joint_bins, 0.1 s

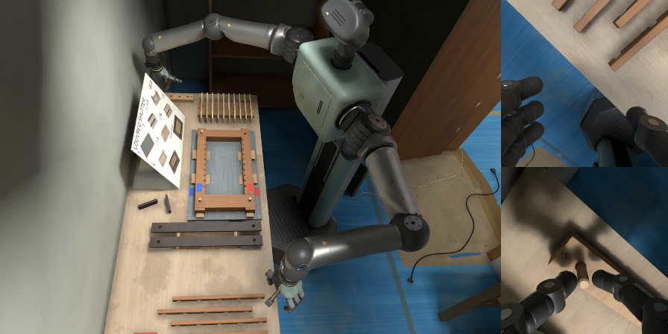R joints 88 49 -126 39 -67 25 -119, 545 -617 47, -7 -4 -100, -90 -42 8, 12, tips 0 -16 145, 23 100 132, 0 14 146, -23 103 129. L joints 107 76 -116 97 -80 3 -138, 454 504 136, 0 -1 -100, 36 -93 0, 72, tips 0 46 145, 23 -44 147, 0 -44 146, -23 -44 147. Torso joints 768. Base. Camera 778 745 1289, -30 -51 -81, -91 40 9

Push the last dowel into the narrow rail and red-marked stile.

128 128 128 128 128 128 128 9 128 129 128 128 128 128 128 127 128 128 128 128 128 128 128 128 128 128 128 146 128 128 128 128 128 128 128 128 128 128 128 128 128 128 128 128
